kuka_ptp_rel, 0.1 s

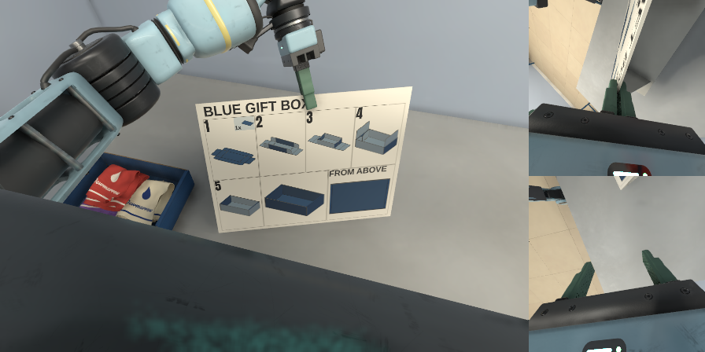R joints 101 62 -60 112 -82 115 -40, 410 -340 371, 1 0 -100, 100 1 1, 81. L joints 98 12 -66 57 107 -102 -17, 524 27 311, -38 -42 -82, 81 27 -52, 3. Torso joints 484. Base. Head 14 55. Camera 127 18 615, 56 14 -82, 24 -97 0

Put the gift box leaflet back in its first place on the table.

R: PTP_REL {A1 0.02, A2 -0.04, A3 0.00, A4 0.03, A5 0.01, A6 0.02, A7 0.07}
L: PTP_REL {A1 0.09, A2 -1.00, A3 -0.21, A4 -0.99, A5 -0.13, A6 -1.46, A7 -2.80}
L: GRIP(0.0)
